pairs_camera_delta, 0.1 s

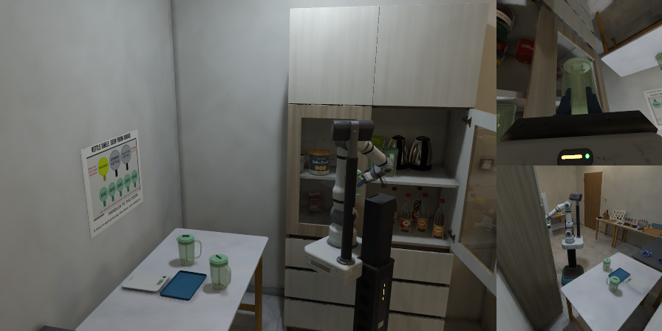R 665 112 2432, -45 51 74, -79 16 -59, 24. Base. Camera 1255, -1 -96 -27

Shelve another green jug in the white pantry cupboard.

position x=+55 y=-16 z=-15 rotation rx=+0.6 ry=+10.1 rz=+2.8 grip=-24 | base forward=+0 left=+0 turn_left=+0.0
